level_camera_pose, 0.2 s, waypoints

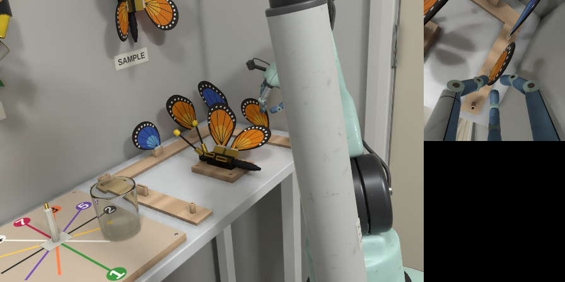R 127 419 1242, -35 90 27, 62 0 78, 25, tips 0 -20 147, 18 10 146, -17 10 146. Base. Camera 1445, -4 38 92, 100 9 0
R532605561465590527562500578025t500500500i500500500m500500500 B500500500

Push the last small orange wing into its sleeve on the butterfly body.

R529608562465590527562500578016t500504500i496498500m504497500
